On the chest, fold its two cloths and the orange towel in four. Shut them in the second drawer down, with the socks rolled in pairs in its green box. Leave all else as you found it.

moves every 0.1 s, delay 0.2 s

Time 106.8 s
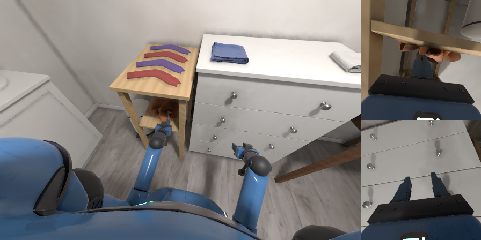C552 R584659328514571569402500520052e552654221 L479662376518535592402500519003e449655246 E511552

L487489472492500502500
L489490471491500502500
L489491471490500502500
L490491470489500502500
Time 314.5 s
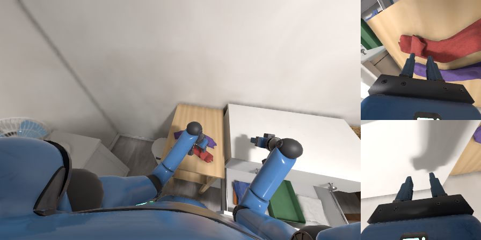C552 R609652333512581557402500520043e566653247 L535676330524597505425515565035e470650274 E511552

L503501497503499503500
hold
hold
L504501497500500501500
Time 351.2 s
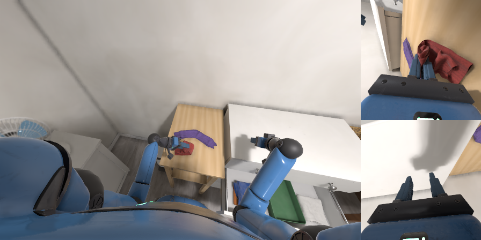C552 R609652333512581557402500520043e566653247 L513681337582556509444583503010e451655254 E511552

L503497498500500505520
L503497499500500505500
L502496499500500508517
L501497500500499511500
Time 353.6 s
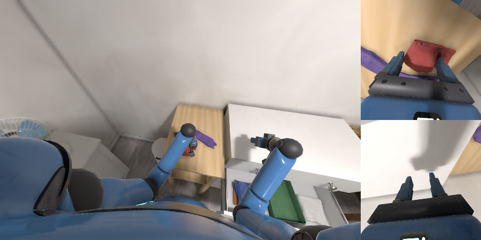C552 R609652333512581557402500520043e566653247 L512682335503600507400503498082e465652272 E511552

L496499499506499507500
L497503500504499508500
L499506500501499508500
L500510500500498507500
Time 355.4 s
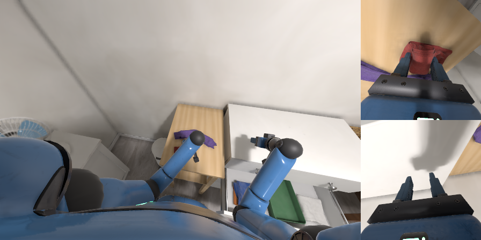C552 R609652333512581557402500520043e566653247 L510685335481596519402482493052e467652270 E511552

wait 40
L499502500499500500490
L498502500499500500490
L497502500500500501490
L496502500
L496502500500500500490
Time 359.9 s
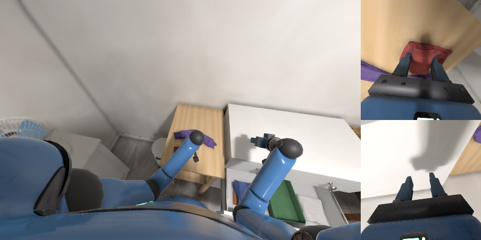C552 R609652333512581557402500520043e566653247 L510685335481596518402482493052e467652270 E511552

L496501500499500500490
L496501499499500501490
L497501500500500500490
L497501500500500500490
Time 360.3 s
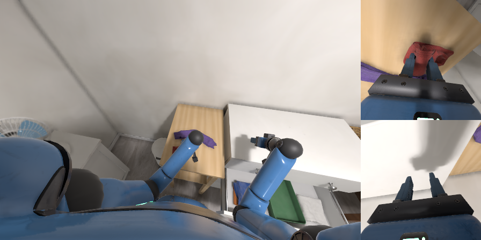C552 R609652333512581557402500520043e566653247 L509685335481596518402482493030e466652270 E511552

L497500500
L497500500500500500490
L497500500500500500490
L497500500500500500494
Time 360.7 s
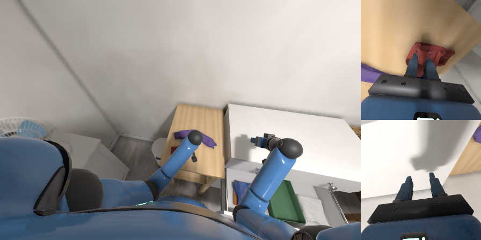C552 R609652333512581557402500520043e566653247 L507685335481596518402482493014e466652270 E511552

L498500500500500500494
L500501500500500500495
L500501500500500500495
L500500500500500500495
hold
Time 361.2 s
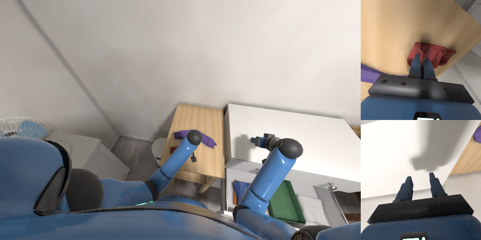C552 R609652333512581557402500520043e566653247 L507685335481596518402482493010e465652269 E511552

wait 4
L500499500501501497500
L500497499501502493500
L501495499501502488500
L502494500502502485500
L502494500503503484500
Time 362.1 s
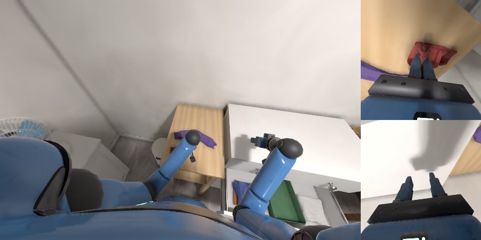C552 R609652333512581557402500520043e566653247 L507684335488597519401489495010e462653267 E511552

L503494500502503483500
L504495499500503483500
L504495500499503484500
L504496500498503484500
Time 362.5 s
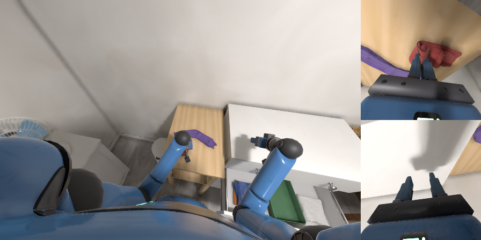C552 R609652333512581557402500520043e566653247 L508682335514597522401514499010e456654261 E511552

L504496500497503483500
L504496500497503483500
L504496500497503484500
L504498499497503484500
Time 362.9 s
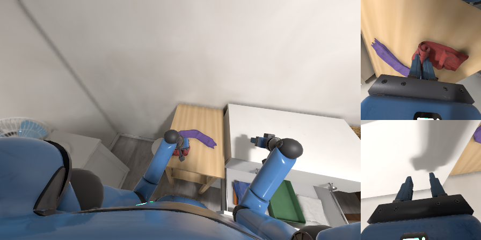C552 R609652333512581557402500520043e566653247 L510680335535592518406535502010e453655258 E511552

L503499499498503483500
L502500500498502483500
L502502500498502484500
L501504499498502484500
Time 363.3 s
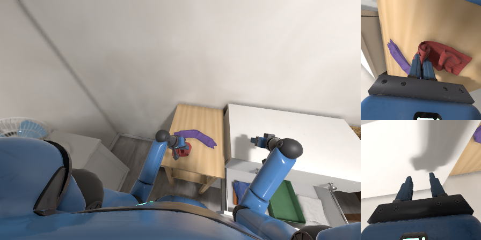C552 R609652333512581557402500520043e566653247 L511679334558581512418558505010e451655255 E511552

L500504499498501484500
L499504500498501486500
L498504500499501490500
L498503499499500495500
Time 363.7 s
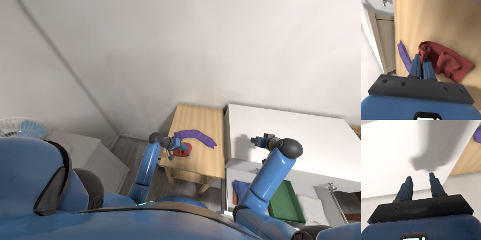C552 R609652333512581557402500520043e566653247 L512680334576564508435576504009e450655252 E511552

hold
L500500500
hold
hold
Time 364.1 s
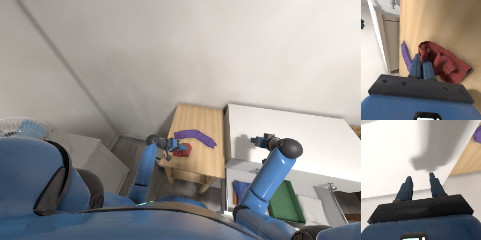C552 R609652333512581557402500520043e566653247 L511682334582557507442582503009e450655251 E511552

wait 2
L500500495501504502500
L500499491501507505511
L501498494500504506500
L503497498500501505521
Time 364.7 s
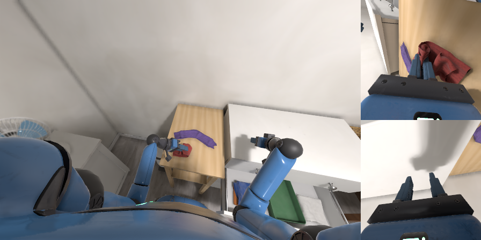C552 R609652333512581557402500520043e566653247 L511682332579561503439579507009e450655252 E511552

L503496499500500506500
L502496500500499508520
L501496500501499511500
L499496500502499513510
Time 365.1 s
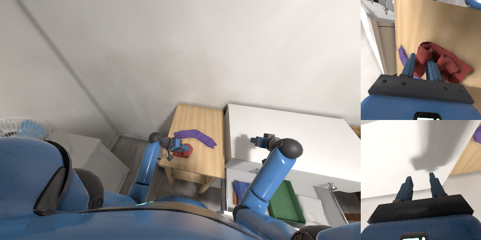C552 R609652333512581557402500520043e566653247 L512680332574567503433574507037e450655253 E511552

L498497500503499514500
L497498500503499515508
L496499500502498515500
L496499500502498515506
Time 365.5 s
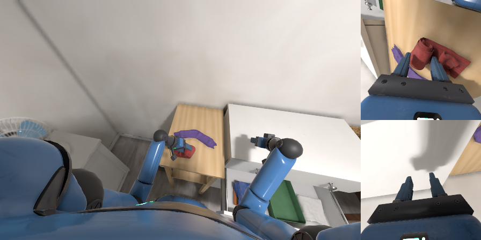C552 R609652333512581557402500520043e566653247 L512679332559581507419558508059e451655255 E511552

L496500500503498516500
L497501500503498516500
L498501500503498515500
L498501500502498515500
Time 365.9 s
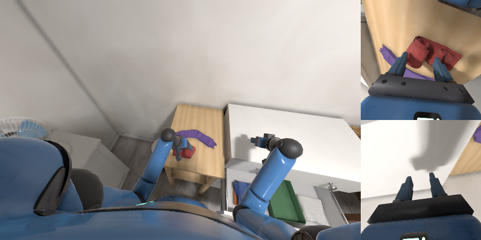C552 R609652333512581557402500520043e566653247 L510679332537592512407537507066e453655259 E511552

L499501500502498515500
L499502500503498514500
L499502500503498512500
L500502499502498510500
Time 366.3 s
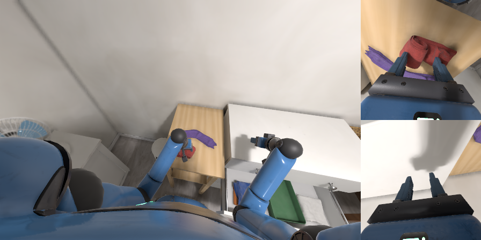C552 R609652333512581557402500520043e566653247 L509680332515598516401514505066e457654263 E511552

L500501499501499506500
L500500500
hold
hold
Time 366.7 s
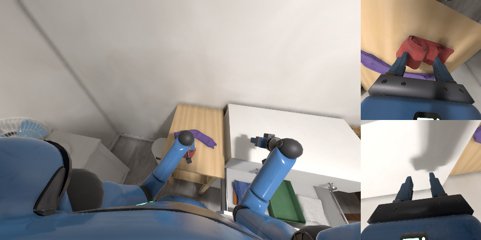C552 R609652333512581557402500520043e566653247 L509680332502598519400502503066e460654265 E511552

L504501500501501503491
L507502500502502506483
L507503500502503507500
L505504500501503507482
L503505499501502507500
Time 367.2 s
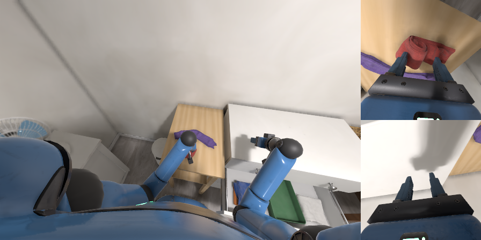C552 R609652333512581557402500520043e566653247 L511681332498598521400497505066e461654265 E511552

L501506499502501506500
L500508500502501506500
L500509500501501505500
L500506499501500503500
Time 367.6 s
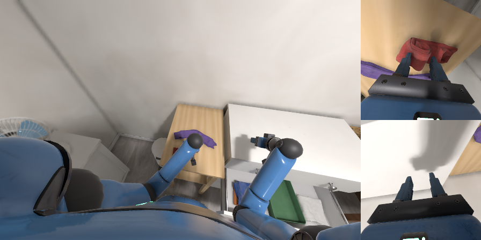C552 R609652333512581557402500520043e566653247 L512684332488596524401485508048e464653266 E511552

hold
L499504500499500501494
hold
hold
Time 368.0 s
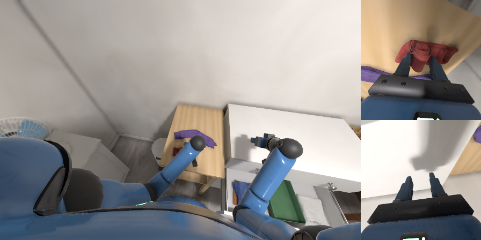C552 R609652333512581557402500520043e566653247 L512685332484595525402482508048e465653267 E511552

hold
hold
hold
L498503500500500500494
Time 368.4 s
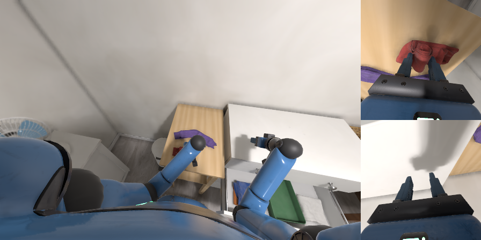C552 R609652333512581557402500520043e566653247 L512685332484596525402482508042e465653267 E511552

L497503500
L496503500500500501492
L496503500
L496502500499500500496
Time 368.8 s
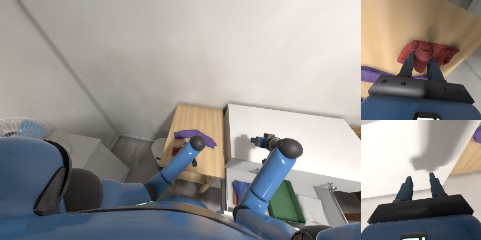C552 R609652333512581557402500520043e566653247 L512685332485596525402482508030e464653267 E511552

L496502500
L496502501500500501493
L496502501
L496502500500500500491
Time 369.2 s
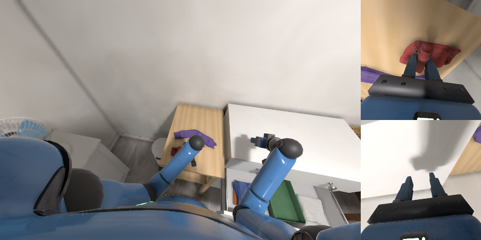C552 R609652333512581557402500520043e566653247 L511685332484596524402482508019e464653266 E511552

L496501500500500500491
L497501500500500500494
L498501500500500500495
L499501500499500500495
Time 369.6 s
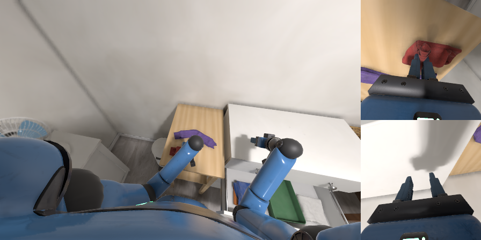C552 R609652333512581557402500520043e566653247 L510685332484596525402481508011e463653266 E511552

L499501500499500500495
L500501500500500500495
L500501500500500500495
hold
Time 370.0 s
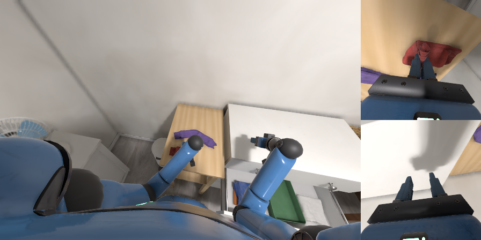C552 R609652333512581557402500520043e566653247 L509685332484596524402481508010e463653266 E511552

hold
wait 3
L500500500500500497500
L501497499500501493500
L502495499500502489500
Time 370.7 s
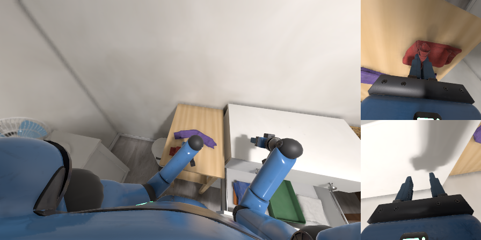C552 R609652333512581557402500520043e566653247 L510685332485596524402483508009e463653266 E511552

L502493499500503485500
L503492499500503484500
L504492499500503485500
L504492499498503485500
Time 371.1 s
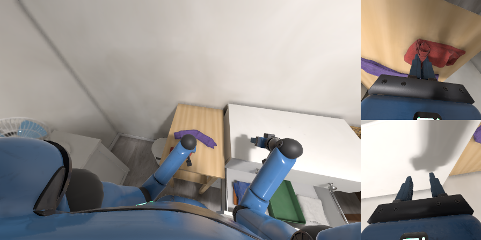C552 R609652333512581557402500520043e566653247 L511683332506597525401503512009e458654262 E511552

L504493499495503485500
L504493499494502485500
L503494499494502486500
L504495499495503486500
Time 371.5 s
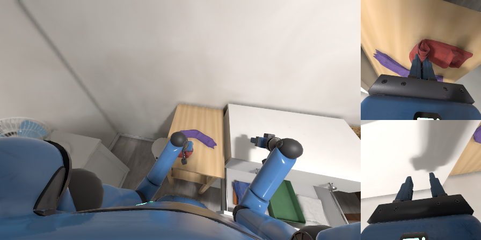C552 R609652333512581557402500520043e566653247 L512679331528594518404525515009e454655260 E511552

L504496498495503485500
L504497497494502485500
L504498498495502485500
L504501499495502485500
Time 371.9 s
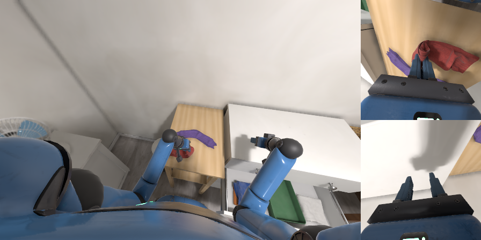C552 R609652333512581557402500520043e566653247 L514678331546588510412544516009e453655258 E511552

L504503499495502485500
L503504498496502485500
L503505498496502485500
L502506499496501485500
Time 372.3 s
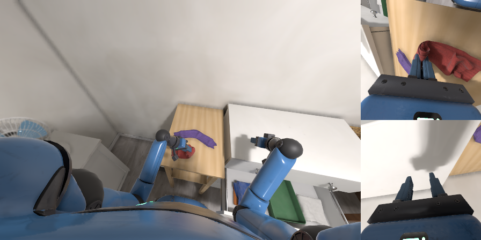C552 R609652333512581557402500520043e566653247 L516678330565576502425564514009e452655257 E511552

L500507499497501486500
L499507499498501488500
L499506499498501491500
L499503500
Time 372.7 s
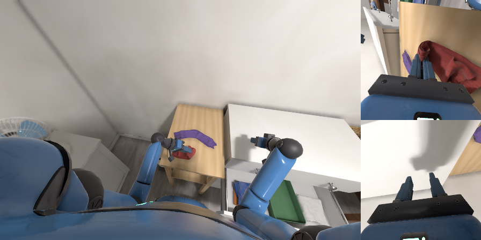C552 R609652333512581557402500520043e566653247 L516681330580560497440579512009e451655254 E511552

L500500500500500499500
hold
L500500500
L500499500500501501512
L501497498500504504500
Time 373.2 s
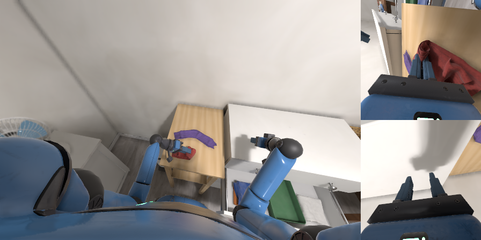C552 R609652333512581557402500520043e566653247 L516682329583556496445583511009e451655254 E511552

L502494495501508507520
L500494496501506509500
L497496500502501511513
L494498501504499513500
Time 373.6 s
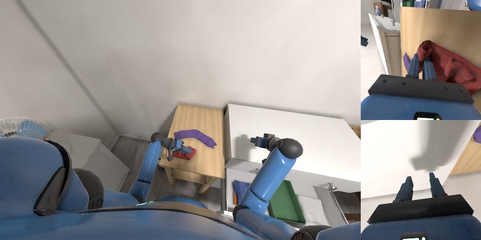C552 R609652333512581557402500520043e566653247 L516681328578562491440578516028e452655257 E511552

L491498501504499514500
L488497502505499515500
L485497503506499517500
L482497503506498517500
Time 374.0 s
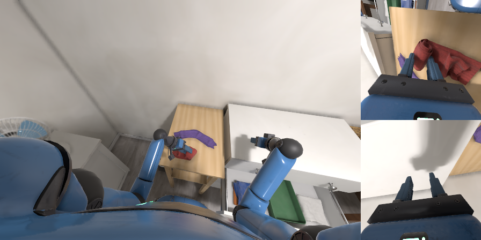C552 R609652333512581557402500520043e566653247 L513680329564577495425563519035e452655258 E511552

L480496504507497517496
L477496504506498516500
L476498504505498515500
L476501504505498514500
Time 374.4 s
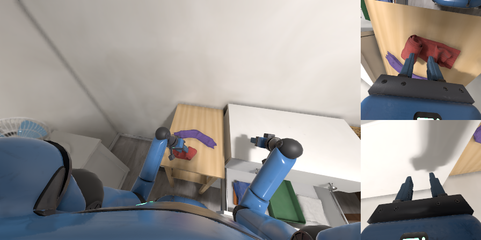C552 R609652333512581557402500520043e566653247 L506678330544590504412542521035e452655258 E511552

L478504504505498513500
L483505503503498512500
L489505502502499509500
L494503501501499505500
